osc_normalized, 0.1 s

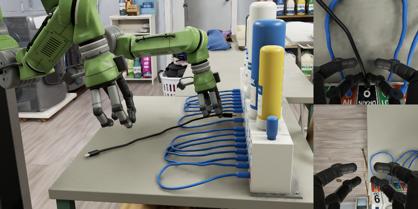R 486 -401 177, 29 0 -96, 0 100 0, 26, tips 18 -21 130, 18 21 130, -18 16 147, -18 -17 146. L 668 68 36, 27 -2 -96, 7 100 0, 26, tips 18 21 131, 18 -21 131, -18 -10 144, -18 8 144. Base. Camera 709 -1188 463, -17 94 -29, 98 17 -4

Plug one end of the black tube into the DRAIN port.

[0.000, 0.000, 0.000, 0.000, 0.000, 0.000, 0.58, 0.000, 0.000, 0.000, 0.000, 0.000, 0.000, 0.000, 0.000, 0.000, 0.000, 0.000, 0.000, 0.003, 0.001, 0.000, 0.002, -0.006, -0.007, 0.59, 0.000, 0.000, 0.000, 0.000, 0.000, 0.000, 0.000, 0.000, 0.000, 0.000, 0.000, 0.000, 0.000, 0.000, 0.000]
